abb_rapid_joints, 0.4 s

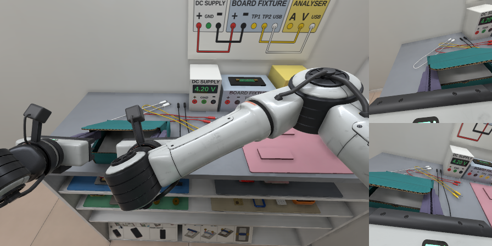R joints 92 1 -102 111 -145 104 111, 497 37 937, 85 -7 -53, -6 -100 4, 3. L joints 24 53 -29 139 -159 78 48, 511 233 936, 84 -7 -54, -11 -99 -4, 3. Torso joints 305. Base. Camera 153 -5 1282, 75 -5 -66, -7 -100 0
T_ROB_R: MoveAbsJ [91.8,1.1,-101.8,111.1,-145.3,104.0,111.1], vmax, fine, tool0;
T_ROB_R: g_MoveTo 2.5;
T_ROB_L: MoveAbsJ [23.8,53.4,-29.3,139.0,-159.1,77.8,48.2], vmax, fine, tool0;
T_ROB_L: g_MoveTo 2.7;
Set_torso [304.6];
Set_base [0.0,0.0,0.0];

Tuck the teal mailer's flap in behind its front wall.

T_ROB_R: MoveAbsJ [91.7,1.3,-101.6,110.8,-144.8,103.4,110.6], vmax, fine, tool0;
T_ROB_R: g_MoveTo 5.6;
T_ROB_L: MoveAbsJ [23.9,53.2,-29.5,138.8,-159.3,77.9,48.2], vmax, fine, tool0;
T_ROB_L: g_MoveTo 13.7;
